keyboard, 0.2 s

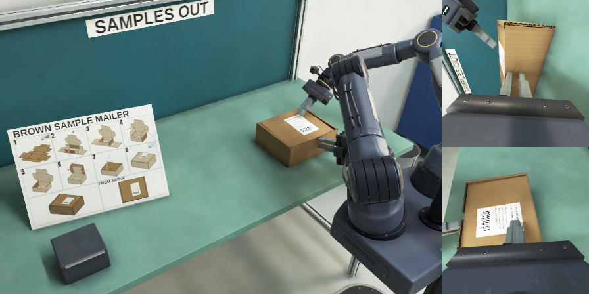R 320 810 1353, -61 71 -36, -50 0 87, 0. L 378 852 1207, -66 25 71, 13 97 -22, 13. Base. Camera 923, 1 59 81, 100 -2 0

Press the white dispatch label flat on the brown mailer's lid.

R> d3 f7 s2 L> x1
